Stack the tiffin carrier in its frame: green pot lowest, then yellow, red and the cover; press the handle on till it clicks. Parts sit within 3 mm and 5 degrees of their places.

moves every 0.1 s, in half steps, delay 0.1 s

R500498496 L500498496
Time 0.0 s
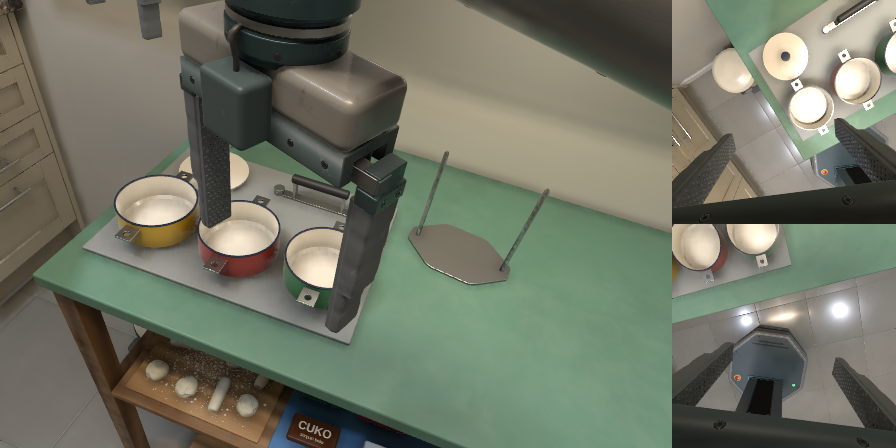C543 R497568311500600500575500433128e557514253 L436566415500600500575500433128e357513385

B502501505
B506502517
L500498500 B511505533
R499500504 B516507549
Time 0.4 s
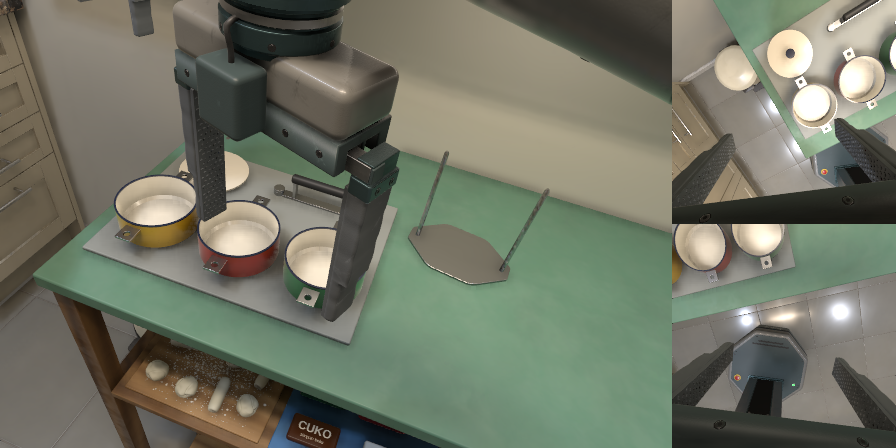C543 R495568315500600500577500436128e557514257 L431566416500600500577500436128e355513384

B520509561
B522510568
R499498497 B523511570
B522511568
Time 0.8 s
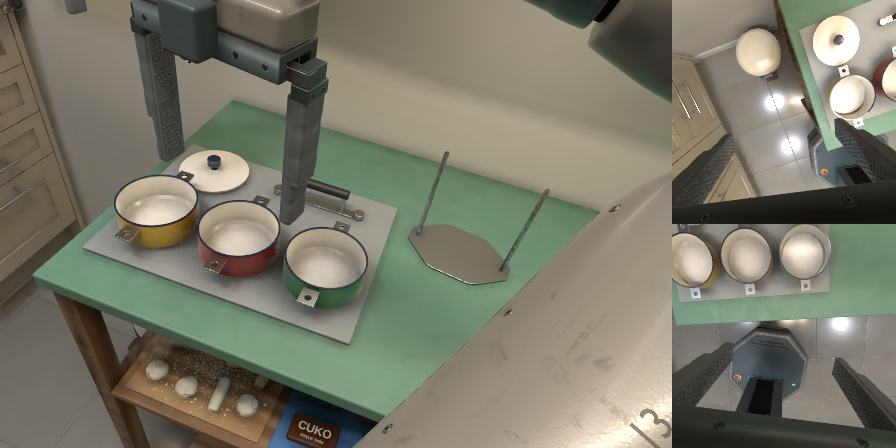C543 R484569335500600500586500448128e554514289 L406567425500600499586500448128e334513381

B519510561
B516507550
B511505535
B506502518
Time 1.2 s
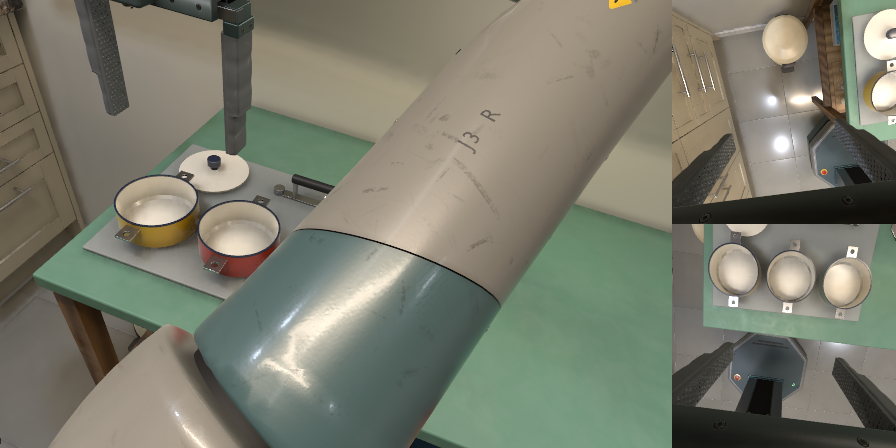C543 R468568355500600499593499464128e545514322 L374567430500600499593499464128e312513373

hold
hold
hold
hold
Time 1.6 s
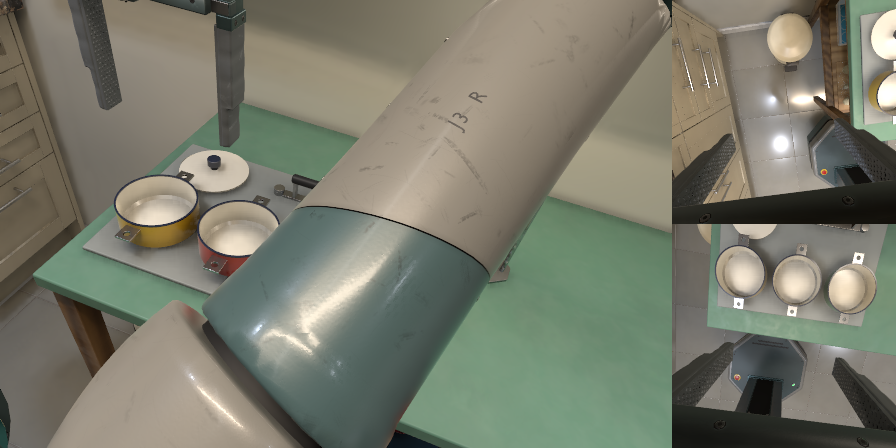C543 R465568357500600500595500467128e543514328 L369566429500600500595500467128e308512371

hold
hold
hold
hold
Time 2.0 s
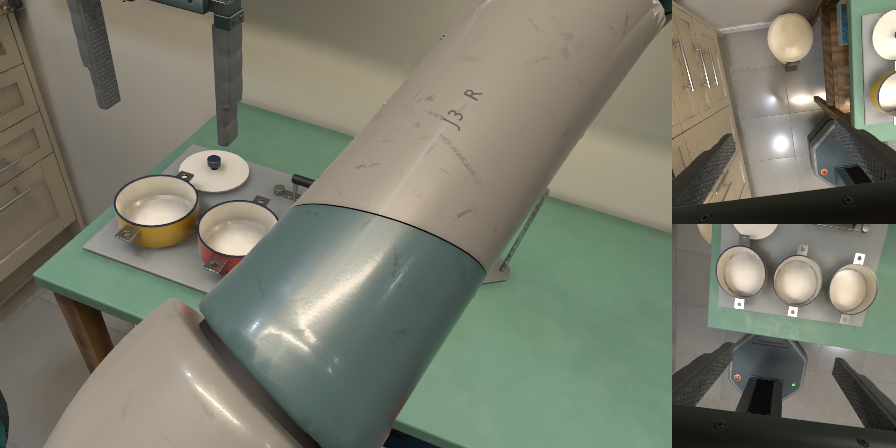C543 R465568358500600500595500467128e543514328 L369567430500600499595500467128e308513371

R522516500500500500460
R543536505500500500460
R574560508500500500460
R595574510500500500460
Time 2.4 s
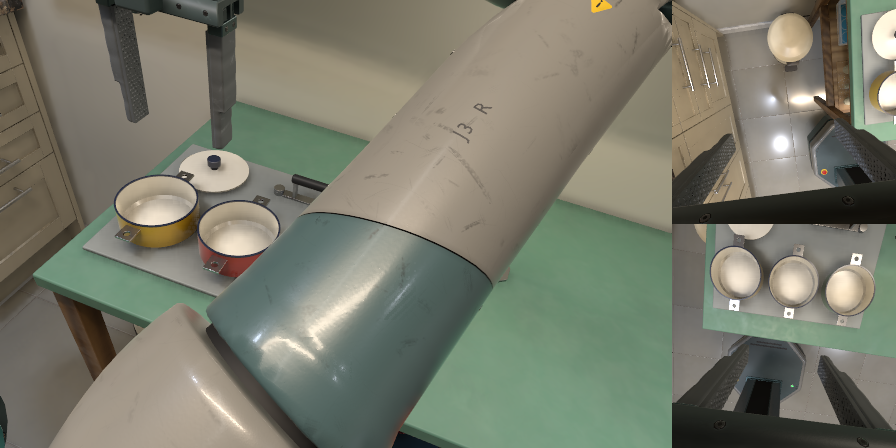C543 R468571358500600500595500467089e546516327 L369566430500600500595500467128e308513372

R610586512500500500460e581576455
R616592512500500500486e579578448
R616594512e575578442
R615594514e569578442
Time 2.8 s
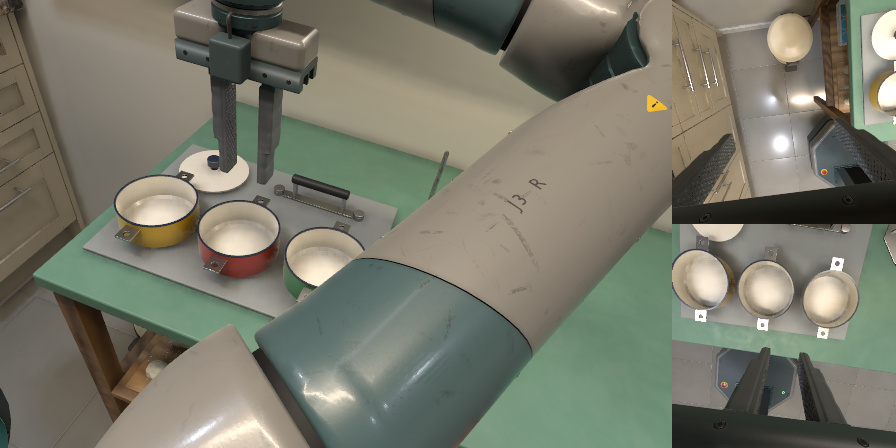C543 R485585361500600499595500467035e559528320 L369566430500600500595500467128e308513372

R615594514e563578439
R617594515e554570440
R618596513
R613596513503500499500
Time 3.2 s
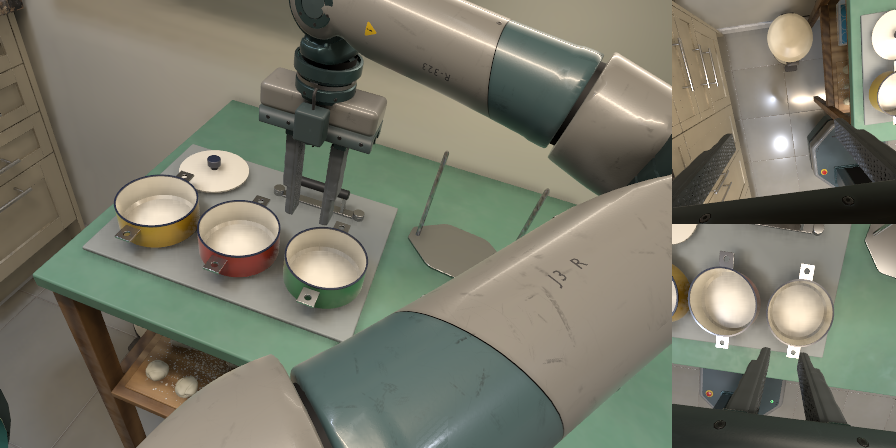C543 R507603364499600499595500468035e570541310 L369566430500600500595500467128e308513371

R605592512
R592586511
R570572509
R548556504
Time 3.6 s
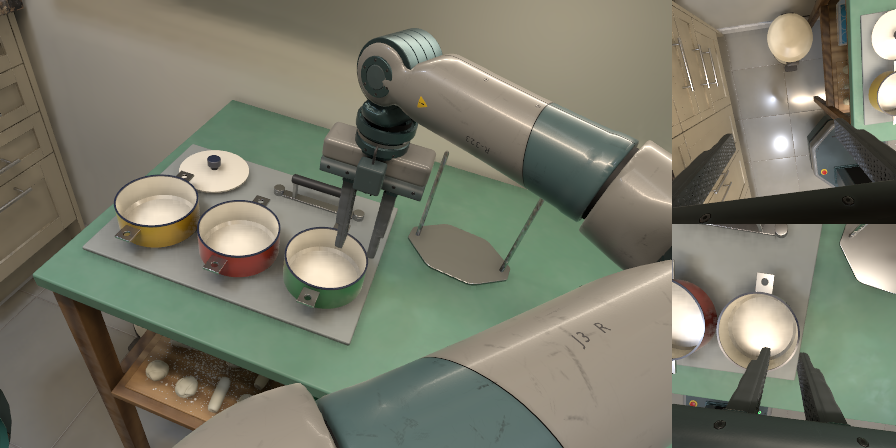C543 R525619366499600500595501468035e577552300 L369566430500600500595500467128e308513371

R525534502
hold
hold
hold
